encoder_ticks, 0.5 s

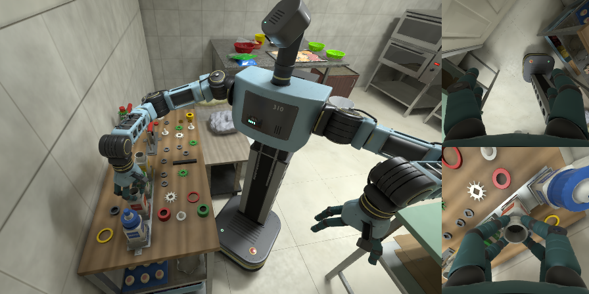R joints 64 48 -60 86 72 -98 25, 532 -286 1009, 1 1 -100, 99 11 1, 15, tips 19 -15 130, 19 16 130, -19 16 130, -19 -15 130. L joints 107 86 -89 124 -79 104 -50, 362 341 1140, 0 0 -100, 0 -100 0, 112, tips 19 66 131, 19 -66 131, -19 -66 131, -19 66 131. Torso joints 779. Base. Camera 733 192 1628, -64 -39 -66, -56 83 5
2776,2597,1371,3028,2868,931,2336,15,19,-15,130,19,16,130,-19,16,130,-19,-15,130,3261,3025,1039,3463,1152,3231,1478,112,19,66,131,19,-66,131,-19,-66,131,-19,66,131,779,0,0,2048

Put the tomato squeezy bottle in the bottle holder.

2764,2595,1367,3022,2861,946,2332,0,18,-9,128,20,5,126,-18,5,126,-18,-4,126,3261,3024,1039,3463,1152,3231,1478,112,19,66,131,19,-66,131,-19,-66,131,-19,66,131,779,0,0,2048
